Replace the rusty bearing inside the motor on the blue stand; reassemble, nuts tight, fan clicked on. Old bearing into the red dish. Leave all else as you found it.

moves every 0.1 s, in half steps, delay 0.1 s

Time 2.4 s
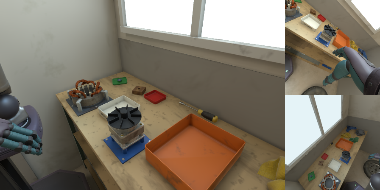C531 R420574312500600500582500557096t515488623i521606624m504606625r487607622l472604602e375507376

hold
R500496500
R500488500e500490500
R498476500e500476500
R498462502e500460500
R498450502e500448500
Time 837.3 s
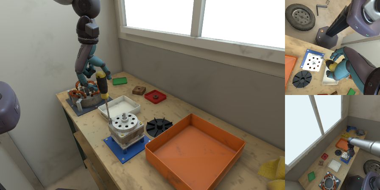C531 R461560377540588525419547465044t515517624i524576625m506576625r490541563l479539559e390453366

R510494492500346500500r500500502
R511496494500340500500r500499501
R511498496500340500500
R512500499500338500500
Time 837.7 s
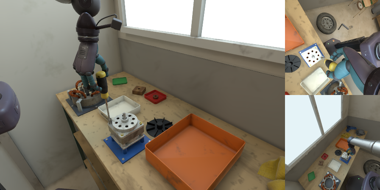C531 R462559377512588546466547419044t515517624i524576625m506576625r490541566l479539559e390452364

R510500502500338500500
R509500504498338499500
R507498508498338499500
R505498509498338499500
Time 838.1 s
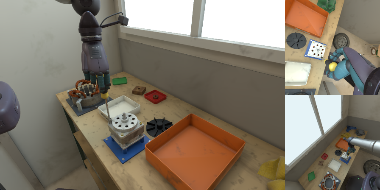C531 R462559377474588540538547420044t515517624i524576625m506576625r490540566l479539559e390452362

R504498511500338500500
R501498512500338500500
R499498511501340498500
R495500511501340498500
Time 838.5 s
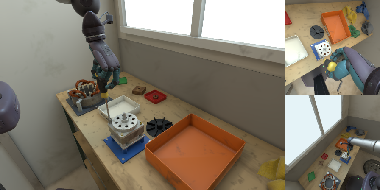C531 R463559378453588506584547475044t515517624i524576625m506576625r490540566l479539559e391452360

R491500509501338498500
R490500508501338498500
R489498506500338500500e509502467
R489498504500338500500
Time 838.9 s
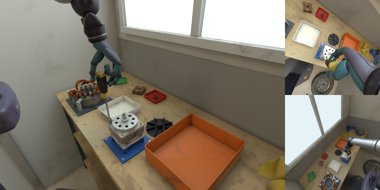C531 R462559378461588474580547537044t515517624i524576625m506576625r490540566l479539559e391452356

R487498500500338500500
R487498500502338501500
R486500498502338501500
R487500494502338501500
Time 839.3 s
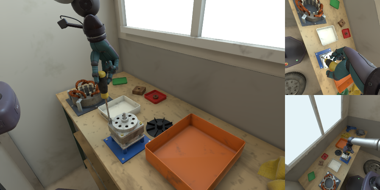C531 R462559378498588452517547587044t515517624i524576625m506576625r490540566l479539559e393452352

R488500492502338501500
R490498489502338501500
R491498487502338501500
R493502486502338501500
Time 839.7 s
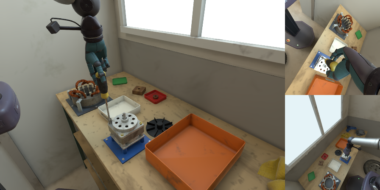C531 R461559378534588467446547570044t515517624i524576625m506576625r490540566l479539559e394453348

R496504485500340500500
R497508488500358500500
R499508488500382500500
R499506493500420500500
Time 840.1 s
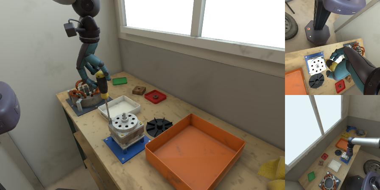C531 R461560377547588502412547509044t515517624i524576625m506576625r490540566l479539559e395454345

R500504496500454500500
hold
hold
hold
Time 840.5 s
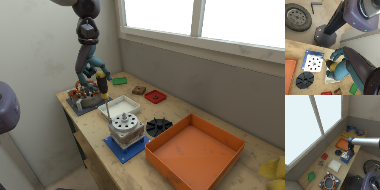C531 R461561377543588518414547478044t515517624i524576625m506576625r490540566l479539559e396454344

hold
Rt500505500i500495500m500495500
hold
Ri500495500m500495500
Rt500504500i500495500m500495500
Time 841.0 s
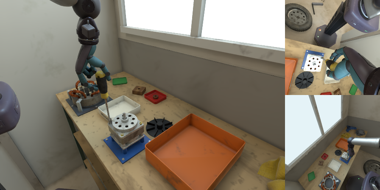C531 R461561377543588519415547477038t515520624i524573625m506573625r490540566l479539559e396454344

Rt499499500i500495500m500500499
Ri500498500
Rt500507499i499498499m500496499
Rt501514498i499496499m500493499r500500497l500500498
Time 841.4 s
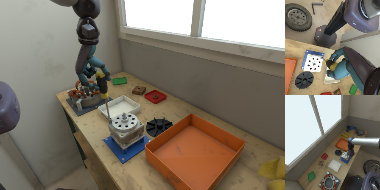C531 R461561377543588519414547478036t515519624i524569626m506572625r490540566l479539559e396454344

Rt501513498m500494499l501500497
R498498499500500500500t501513498i499495499m500493498r500500497
R498500499500502500500t501511498m500492498r500500497l501501497
R499500502500522500500r500500497
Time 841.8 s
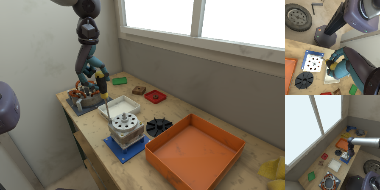C531 R461560377543588519414546477033t515523624i524569625m506572625r490540563l479539557e396454344

R498500504500550500500t501512497m500491497r500500497l500500498
R499500506501590498500t501511498r500500497l500500498
R499500508499622497500i499494499l500500498
R499500511499644497500t501513497m500490497r499501498l500501498
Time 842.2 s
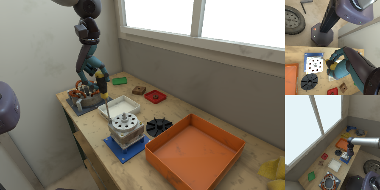C531 R461561377546589506411546501033t516523624i524569625m506572625r491540559l479539554e397454345

R501500512501654498500t500516496i499493498m500489497
R506498511501660498500t501517496r500501499l500501499
R509498509501662498500r500501499l500501499
R510498507499662497500
